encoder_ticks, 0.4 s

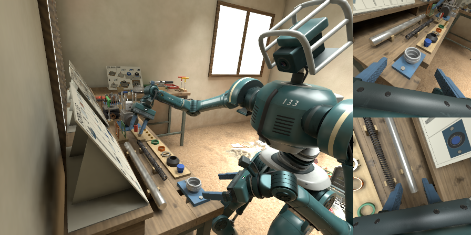R joints 38 55 -16 91 -104 82 -79, 547 -367 119, 46 36 -81, 88 -5 47, 46. L joints -2 21 -14 136 -128 69 -25, 374 53 76, 44 -76 -47, -86 -50 0, 110. Torso joints 309. Base. Camera 722 462 488, -40 -86 -33, -91 40 7
2477,2673,1864,3087,865,2985,1150,46,2027,2288,1884,3594,588,2836,1768,110,309,0,0,2048

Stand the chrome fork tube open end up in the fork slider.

2528,2644,1784,2973,790,2999,1033,46,2025,2289,1884,3592,589,2833,1764,110,311,0,0,2048
